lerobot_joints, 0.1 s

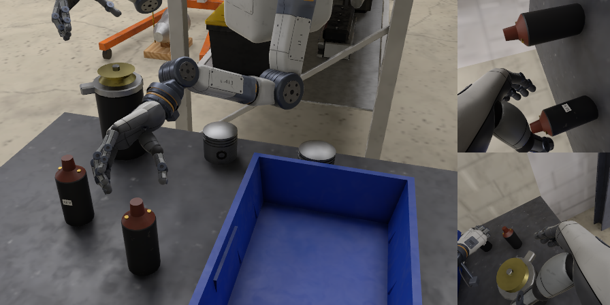R joints 40 29 -22 110 -111 76 -125, 460 -13 284, -20 78 -59, 98 18 -10, 96, tips 15 -12 123, 21 106 124, 4 106 125, -13 107 122, -28 104 102. L joints 12 12 4 102 -19 -59 -39, 522 374 127, 24 81 -54, -95 30 3, 78, tips 15 0 124, 21 -93 125, 4 -93 125, -13 -94 122, -27 -95 107. Torso joints 727. Camera 709 1032 627, -41 -73 -55, -87 49 0
{"right_j1.pos": 40.1, "right_j2.pos": 28.7, "right_j3.pos": -21.9, "right_j4.pos": 109.8, "right_j5.pos": -111.2, "right_j6.pos": 75.9, "right_j7.pos": -124.9, "right_grip.pos": 100, "right_thumb_x.pos": 14.9, "right_thumb_y.pos": -12.0, "right_thumb_z.pos": 123.1, "right_index_x.pos": 21.1, "right_index_y.pos": 105.6, "right_index_z.pos": 124.2, "right_middle_x.pos": 3.9, "right_middle_y.pos": 106.3, "right_middle_z.pos": 125.3, "right_ring_x.pos": -12.6, "right_ring_y.pos": 106.7, "right_ring_z.pos": 121.6, "right_little_x.pos": -28.2, "right_little_y.pos": 104.3, "right_little_z.pos": 102.2, "left_j1.pos": 12.2, "left_j2.pos": 12.1, "left_j3.pos": 4.5, "left_j4.pos": 102.2, "left_j5.pos": -19.1, "left_j6.pos": -58.8, "left_j7.pos": -38.9, "left_grip.pos": 82, "left_thumb_x.pos": 14.6, "left_thumb_y.pos": 0.2, "left_thumb_z.pos": 124.0, "left_index_x.pos": 21.2, "left_index_y.pos": -93.1, "left_index_z.pos": 125.5, "left_middle_x.pos": 3.6, "left_middle_y.pos": -93.4, "left_middle_z.pos": 125.2, "left_ring_x.pos": -12.8, "left_ring_y.pos": -93.7, "left_ring_z.pos": 121.6, "left_little_x.pos": -27.3, "left_little_y.pos": -94.9, "left_little_z.pos": 107.0, "t1.pos": 727.3}

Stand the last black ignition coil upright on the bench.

{"right_j1.pos": 40.0, "right_j2.pos": 28.7, "right_j3.pos": -21.9, "right_j4.pos": 109.8, "right_j5.pos": -111.3, "right_j6.pos": 75.9, "right_j7.pos": -124.9, "right_grip.pos": 100, "right_thumb_x.pos": 14.9, "right_thumb_y.pos": -12.0, "right_thumb_z.pos": 123.1, "right_index_x.pos": 21.1, "right_index_y.pos": 105.6, "right_index_z.pos": 124.3, "right_middle_x.pos": 3.9, "right_middle_y.pos": 106.3, "right_middle_z.pos": 125.3, "right_ring_x.pos": -12.6, "right_ring_y.pos": 106.7, "right_ring_z.pos": 121.6, "right_little_x.pos": -28.2, "right_little_y.pos": 104.3, "right_little_z.pos": 102.2, "left_j1.pos": 17.2, "left_j2.pos": 13.8, "left_j3.pos": 3.1, "left_j4.pos": 108.7, "left_j5.pos": -12.7, "left_j6.pos": -72.9, "left_j7.pos": -40.0, "left_grip.pos": 82, "left_thumb_x.pos": 14.5, "left_thumb_y.pos": -0.2, "left_thumb_z.pos": 123.9, "left_index_x.pos": 21.4, "left_index_y.pos": -93.6, "left_index_z.pos": 125.3, "left_middle_x.pos": 3.6, "left_middle_y.pos": -93.5, "left_middle_z.pos": 125.2, "left_ring_x.pos": -12.8, "left_ring_y.pos": -93.9, "left_ring_z.pos": 121.6, "left_little_x.pos": -27.3, "left_little_y.pos": -95.2, "left_little_z.pos": 107.5, "t1.pos": 728.0}
